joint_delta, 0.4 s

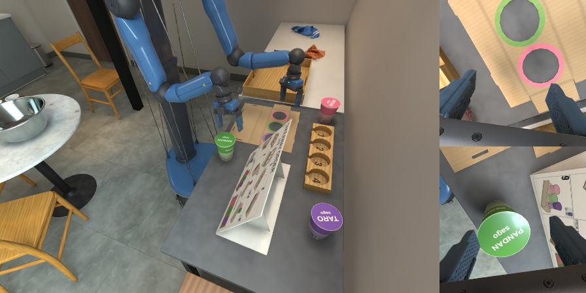R joints -19 3 116 -8 -108 98, 465 -112 175, 23 -5 -97, 97 14 22, 94. L joints 11 18 88 7 -102 62, 555 276 126, 10 -11 -99, -94 32 -13, 94. Torso joints 764. Base. Camera 925 -659 792, -49 50 -72, 76 65 -6

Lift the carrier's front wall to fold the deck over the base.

R392448521463582301500 L493494477544530064500 B500500500
